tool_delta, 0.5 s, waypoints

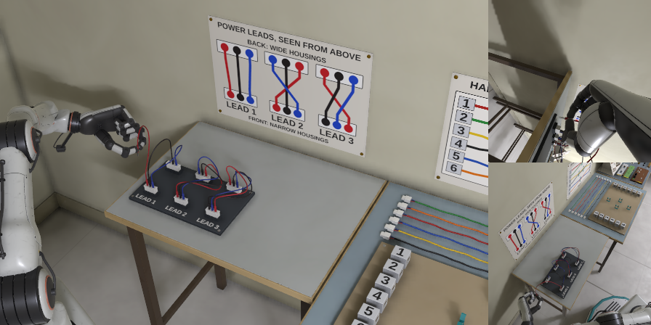R -380 1195 1513, 75 39 -53, 58 -1 82, 0, tips 24 56 154, 27 77 156, 10 64 89, -15 61 79, -31 60 72. Base. Camera 2030, -4 64 77, 100 6 0

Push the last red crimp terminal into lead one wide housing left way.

R436522562505499501500t501508496i501492495m500499500r500501500l501499500
